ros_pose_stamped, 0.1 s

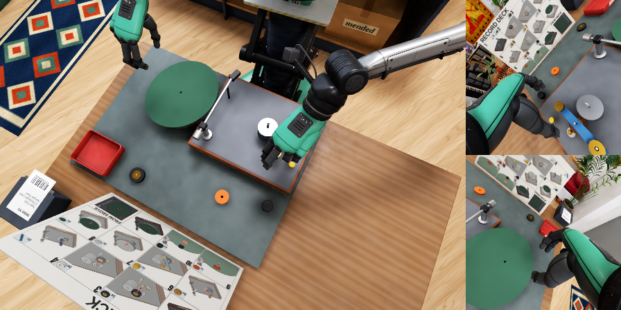R 442 -231 1050, 0 0 -100, 100 -8 0, 50, tips 15 14 124, 24 79 125, 6 79 125, -10 40 66, -22 39 60. L 526 152 995, 1 -1 -100, -92 38 -1, 90, tips 15 7 124, 23 -97 126, 6 -99 125, -10 -40 66, -21 -39 60. Base. Camera 745 163 1588, -25 -18 -95, -40 92 -6
right_pose: {position: {x: 0.4416, y: -0.2305, z: 1.0497}, orientation: {x: 0.735, y: 0.678, z: 0.000, w: 0.003}}
right_gripper: {position: 0.0498}
right_thumb: {thumb_x: 0.0153, thumb_y: 0.0145, thumb_z: 0.1244}
right_index: {index_x: 0.0238, index_y: 0.0793, index_z: 0.1251}
right_middle: {middle_x: 0.0061, middle_y: 0.0792, middle_z: 0.1254}
right_ring: {ring_x: -0.0097, ring_y: 0.0402, ring_z: 0.0660}
right_little: {little_x: -0.0215, little_y: 0.0393, little_z: 0.0598}
left_pose: {position: {x: 0.5256, y: 0.1518, z: 0.9948}, orientation: {x: -0.556, y: 0.831, z: -0.006, w: 0.002}}
left_gripper: {position: 0.0901}
left_thumb: {thumb_x: 0.0150, thumb_y: 0.0069, thumb_z: 0.1239}
left_index: {index_x: 0.0232, index_y: -0.0972, index_z: 0.1264}
left_middle: {middle_x: 0.0060, middle_y: -0.0991, middle_z: 0.1251}
left_ring: {ring_x: -0.0100, ring_y: -0.0401, ring_z: 0.0657}
left_little: {little_x: -0.0211, little_y: -0.0387, little_z: 0.0598}
base: {forward: 0.0000, left: 0.0000, turn_left: 0.000}

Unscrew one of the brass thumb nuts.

right_pose: {position: {x: 0.4416, y: -0.2306, z: 1.0497}, orientation: {x: 0.735, y: 0.678, z: 0.000, w: 0.003}}
right_gripper: {position: 0.0499}
right_thumb: {thumb_x: 0.0154, thumb_y: 0.0141, thumb_z: 0.1244}
right_index: {index_x: 0.0238, index_y: 0.0795, index_z: 0.1251}
right_middle: {middle_x: 0.0061, middle_y: 0.0794, middle_z: 0.1254}
right_ring: {ring_x: -0.0098, ring_y: 0.0402, ring_z: 0.0661}
right_little: {little_x: -0.0213, little_y: 0.0393, little_z: 0.0599}
left_pose: {position: {x: 0.5258, y: 0.1497, z: 0.9865}, orientation: {x: -0.556, y: 0.831, z: -0.006, w: 0.003}}
left_gripper: {position: 0.0685}
left_thumb: {thumb_x: 0.0150, thumb_y: -0.0073, thumb_z: 0.1244}
left_index: {index_x: 0.0233, index_y: -0.0891, index_z: 0.1252}
left_middle: {middle_x: 0.0060, middle_y: -0.0871, middle_z: 0.1251}
left_ring: {ring_x: -0.0100, ring_y: -0.0402, ring_z: 0.0655}
left_little: {little_x: -0.0208, little_y: -0.0387, little_z: 0.0598}
base: {forward: 0.0000, left: -0.0001, turn_left: 0.000}
